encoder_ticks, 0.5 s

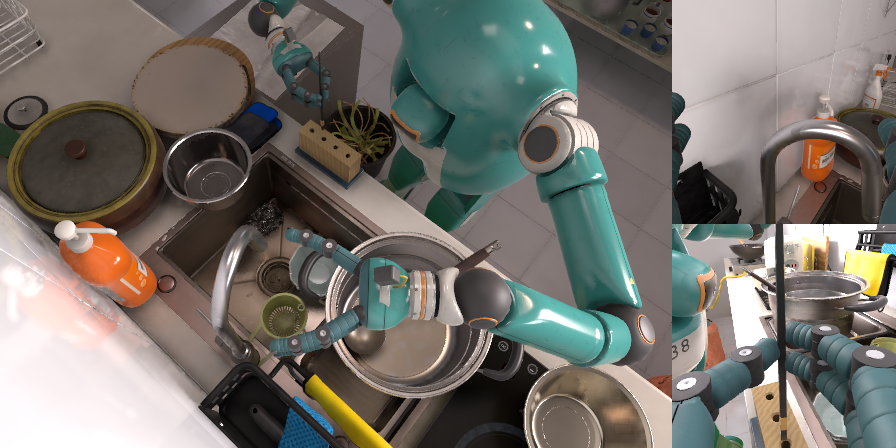R joints 7 68 0 130 145 -54 14, 296 -143 428, -2 100 -9, 100 2 0, 1, tips 0 -11 145, 12 8 146, -12 7 146. L joints 47 79 -1 112 -96 35 -84, 577 260 650, 82 -57 -7, -57 -82 -3, 126, tips 0 75 145, 12 -74 147, -12 -74 147. Torso joints 458. Base. Camera 640 433 1228, -25 -34 -91, -85 52 4
2133,2821,2050,3525,3700,1435,2208,1,0,-11,145,12,8,146,-12,7,146,2578,2941,2040,3325,959,2444,1094,126,0,75,145,12,-74,147,-12,-74,147,458,0,0,2048

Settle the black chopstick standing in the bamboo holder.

2122,2792,2083,3481,3692,1370,2206,0,0,-1,141,12,1,143,-12,-2,142,2578,2941,2039,3325,958,2444,1094,126,0,75,145,12,-74,147,-12,-74,147,458,0,0,2048
